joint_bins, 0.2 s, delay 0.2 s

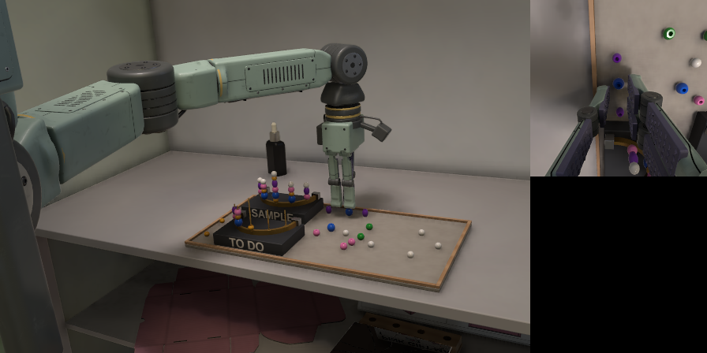R joints -6 93 93 54 85 90 53, 854 -242 46, 0 0 -100, -98 19 0, 19. Torso joints 486. Base. Camera -147 -409 431, 90 29 -32, 28 -96 -8

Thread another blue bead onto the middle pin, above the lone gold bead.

128 127 128 129 128 127 128 41 128 128 128 128
